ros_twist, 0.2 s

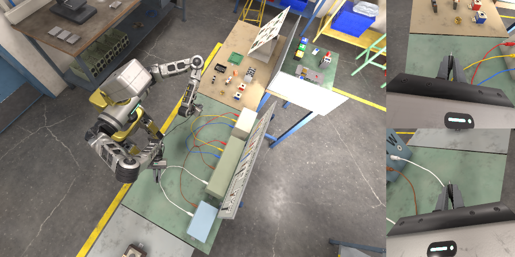R 370 -240 73, 37 -69 -62, -88 -47 0, 12. L 370 314 92, 19 77 -61, 97 -24 0, 13. Base. Camera 589 -338 1154, -16 40 -90, 89 46 5

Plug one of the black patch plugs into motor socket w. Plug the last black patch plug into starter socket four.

right_twist: {linear: {x: 0.100, y: -0.063, z: 0.037}, angular: {x: 0.00, y: 0.01, z: 0.57}}
right_gripper: {position: 0.000}
left_twist: {linear: {x: 0.086, y: -0.192, z: 0.051}, angular: {x: 0.01, y: -0.01, z: -0.67}}
left_gripper: {position: 0.000}
cmd_vel: {linear: {x: 0.000, y: 0.000}, angular: {z: 0.00}}
